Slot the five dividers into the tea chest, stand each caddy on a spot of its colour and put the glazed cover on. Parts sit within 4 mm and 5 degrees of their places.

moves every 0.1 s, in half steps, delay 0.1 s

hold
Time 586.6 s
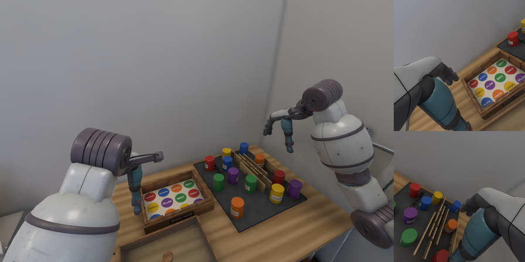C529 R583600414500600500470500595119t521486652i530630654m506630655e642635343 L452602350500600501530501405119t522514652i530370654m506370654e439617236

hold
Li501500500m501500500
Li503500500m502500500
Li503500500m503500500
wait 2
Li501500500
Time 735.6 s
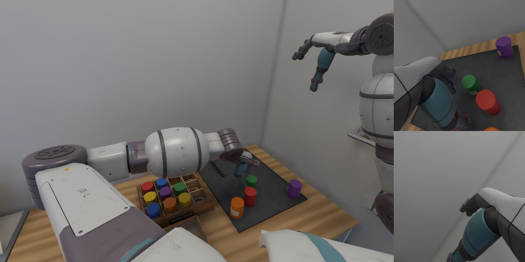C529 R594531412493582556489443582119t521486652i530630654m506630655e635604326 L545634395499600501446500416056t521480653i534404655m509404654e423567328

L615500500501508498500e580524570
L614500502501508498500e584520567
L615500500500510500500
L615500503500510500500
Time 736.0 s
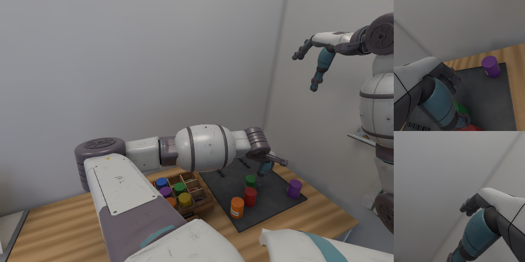C529 R594531413493582556489443582119t521486652i530630654m506630655e635603326 L568634396500600501441500419056t521480653i534404655m509404654e439571343

L615500503501510498500
L612500501501510498500e594514550
L603502500501508498500e586506543
L590504500501506498500
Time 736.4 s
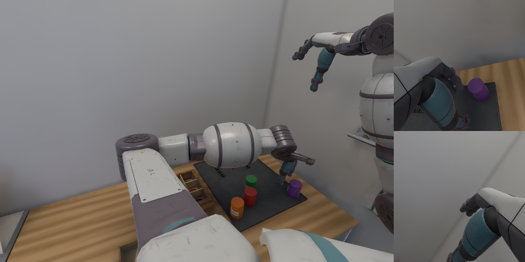C529 R594531413493582556489443582119t521486652i530630654m506630655e635603326 L591634396500600500436500423056t521480653i534404655m509404654e458575354

L566510500501506498500
L541516500
L520516502
hold
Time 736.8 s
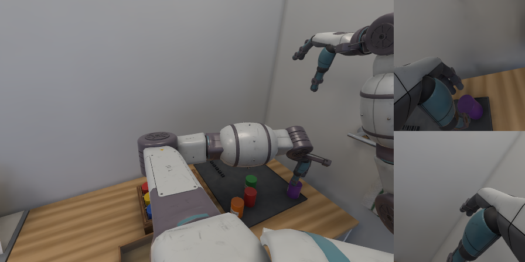C529 R594531413493582556489443582119t521486652i530630654m506630655e635603326 L603636397500600500433500425056t521480653i534404655m509404654e471577360

hold
hold
L501500498
hold
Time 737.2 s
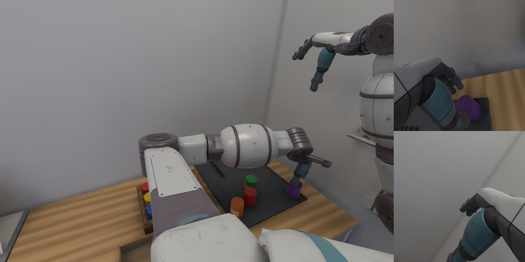C529 R594531412493582556489443581119t521486652i530630654m506630655e635604326 L604637397501600501434501425056t521480653i534404655m509404654e471578360

hold
L500518500
L498534499t501497500i500502500m501502500
L498542499t501494500i500505500m501505500
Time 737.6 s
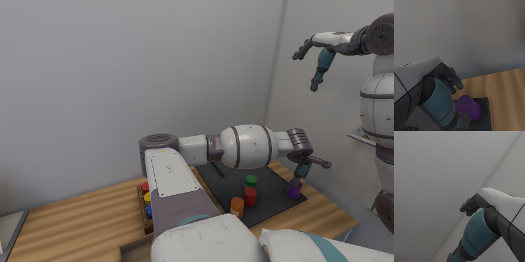C529 R594531412493582556489443581119t521486652i530630654m506630655e635604326 L604639397501600501433501425056t521480653i534404655m509404654e472579360

L499532502502500501500i500505500m500505500
L499518502t500496500i500505500m500505500
L500510500t500497500i500505500m500505500
Lt500502500i500505500m500499500
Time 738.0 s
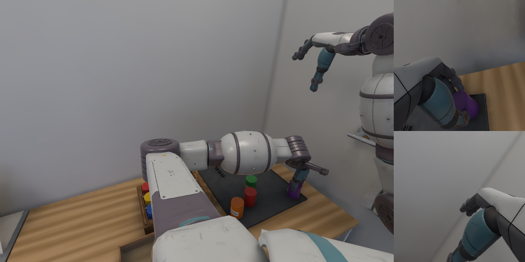C529 R594531413493582556489443582119t521486652i530630654m506630655e635604326 L604644397500600501433501425045t522475653i534410655m509410655e472582359

Lt500497500i500501500m500501500
Lt500490498i499503499m500504498
Lt501483497i499506499m500508498
Lt501484497i499507498
Lt501484497i499508498m499508498
L500498500
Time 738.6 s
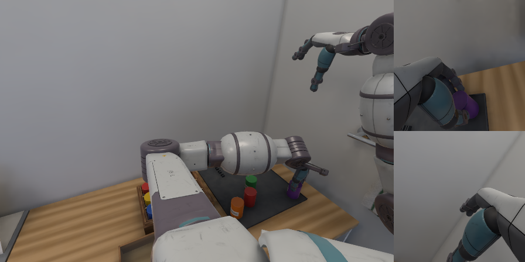C529 R594531413493582556489443581119t521486652i530630654m506630655e635604326 L604644397500600501433501425042t521474653i534412655m509411654e472583359

L500488500
L498468499i499508499m500508498e497478505
L488442500e488464505
L471420498500498500500e473456499
